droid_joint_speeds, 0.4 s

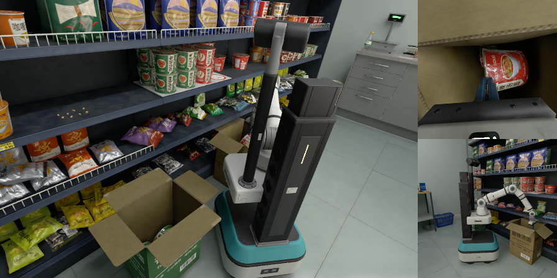R joints 14 59 86 17 29 24, 680 -124 415, 14 11 -98, -78 -60 -18, 3. Torso joints 176. Base. Camera -870 520 1330, 84 -17 -52, -16 -98 8

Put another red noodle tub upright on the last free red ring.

[0.09, -0.54, 0.33, 0.64, 0.09, -0.60, 1.00, 0.000, 0.000, 0.000, 0.000]
